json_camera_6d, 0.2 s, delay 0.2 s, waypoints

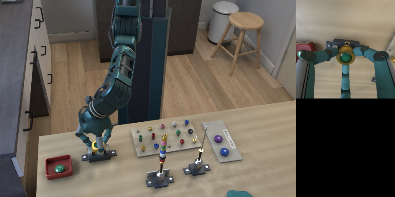R -163 151 1001, -3 76 65, 98 14 -11, 38, tips 0 -27 151, 24 14 151, -24 14 151. Base. Camera 835, 3 -75 -66
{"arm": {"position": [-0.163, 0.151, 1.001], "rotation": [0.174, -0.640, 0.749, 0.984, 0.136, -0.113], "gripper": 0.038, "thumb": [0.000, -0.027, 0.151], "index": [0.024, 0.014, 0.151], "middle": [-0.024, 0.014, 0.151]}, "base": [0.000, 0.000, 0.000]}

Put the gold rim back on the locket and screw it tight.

{"arm": {"position": [-0.163, 0.152, 1.001], "rotation": [0.862, -0.314, 0.399, 0.507, 0.578, -0.640], "gripper": 0.024, "thumb": [0.000, -0.017, 0.147], "index": [0.007, 0.006, 0.144], "middle": [-0.007, 0.006, 0.144]}, "base": [0.001, 0.000, 0.001]}
